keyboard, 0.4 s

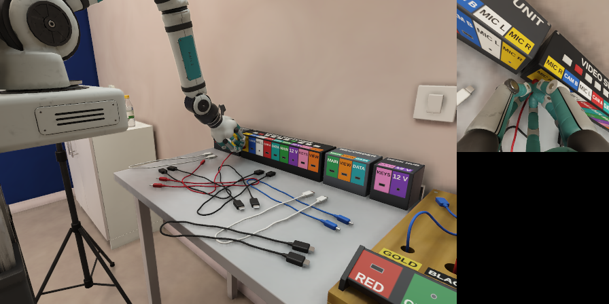R 33 286 1017, 54 70 46, 46 22 -86, 6, tips 0 -10 145, 10 -2 145, 3 8 144, -8 13 147, -13 -5 147. Base. Camera 350, -1 29 96, 100 3 0

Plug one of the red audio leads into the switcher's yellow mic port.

> a8 f1 s7 z12 thumb 0 -13 3 index 14 -5 4 middle 8 12 3 ring -9 12 4 little -15 -5 4 B 1 0 0.0
